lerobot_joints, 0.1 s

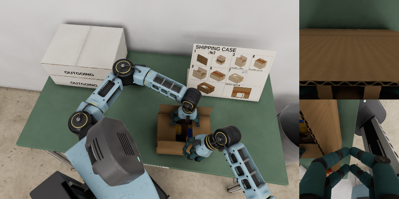R joints 89 52 -79 120 -60 87 27, 330 -91 194, -32 34 -88, -74 -68 1, 0, tips 18 -5 130, 19 8 130, -19 8 130, -19 -5 131. L joints 95 22 -95 94 -86 86 25, 457 32 116, 0 0 -100, 68 -74 0, 112, tips 19 66 131, 19 -65 131, -19 -65 131, -19 67 131. Torso joints 610. Base. Camera 53 -177 1062, 33 38 -86, 73 -68 -2
{"right_j1.pos": 88.8, "right_j2.pos": 51.6, "right_j3.pos": -79.0, "right_j4.pos": 119.6, "right_j5.pos": -60.4, "right_j6.pos": 87.0, "right_j7.pos": 27.3, "right_grip.pos": 0, "right_thumb_x.pos": 18.4, "right_thumb_y.pos": -5.4, "right_thumb_z.pos": 130.2, "right_index_x.pos": 18.6, "right_index_y.pos": 7.8, "right_index_z.pos": 130.0, "right_middle_x.pos": -18.6, "right_middle_y.pos": 8.0, "right_middle_z.pos": 129.9, "right_ring_x.pos": -18.6, "right_ring_y.pos": -5.2, "right_ring_z.pos": 130.5, "left_j1.pos": 94.6, "left_j2.pos": 22.0, "left_j3.pos": -95.5, "left_j4.pos": 94.4, "left_j5.pos": -86.2, "left_j6.pos": 85.8, "left_j7.pos": 24.6, "left_grip.pos": 100, "left_thumb_x.pos": 18.7, "left_thumb_y.pos": 66.1, "left_thumb_z.pos": 130.9, "left_index_x.pos": 18.6, "left_index_y.pos": -65.2, "left_index_z.pos": 131.1, "left_middle_x.pos": -18.6, "left_middle_y.pos": -65.4, "left_middle_z.pos": 131.0, "left_ring_x.pos": -18.6, "left_ring_y.pos": 66.7, "left_ring_z.pos": 130.8, "t1.pos": 609.7, "forward.pos": 0.0, "left.pos": 0.0, "turn_left.pos": 0.0}

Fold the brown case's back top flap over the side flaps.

{"right_j1.pos": 89.4, "right_j2.pos": 43.7, "right_j3.pos": -80.3, "right_j4.pos": 111.2, "right_j5.pos": -61.0, "right_j6.pos": 89.0, "right_j7.pos": 27.8, "right_grip.pos": 0, "right_thumb_x.pos": 18.4, "right_thumb_y.pos": -3.2, "right_thumb_z.pos": 129.8, "right_index_x.pos": 18.6, "right_index_y.pos": 5.2, "right_index_z.pos": 128.9, "right_middle_x.pos": -18.6, "right_middle_y.pos": 4.4, "right_middle_z.pos": 128.9, "right_ring_x.pos": -18.6, "right_ring_y.pos": -1.7, "right_ring_z.pos": 129.0, "left_j1.pos": 94.5, "left_j2.pos": 21.9, "left_j3.pos": -95.6, "left_j4.pos": 94.2, "left_j5.pos": -86.2, "left_j6.pos": 85.8, "left_j7.pos": 24.6, "left_grip.pos": 100, "left_thumb_x.pos": 18.7, "left_thumb_y.pos": 65.8, "left_thumb_z.pos": 130.4, "left_index_x.pos": 18.6, "left_index_y.pos": -64.7, "left_index_z.pos": 132.1, "left_middle_x.pos": -18.6, "left_middle_y.pos": -64.2, "left_middle_z.pos": 131.5, "left_ring_x.pos": -18.6, "left_ring_y.pos": 67.5, "left_ring_z.pos": 130.5, "t1.pos": 609.5, "forward.pos": 0.0, "left.pos": 0.0, "turn_left.pos": 0.0}
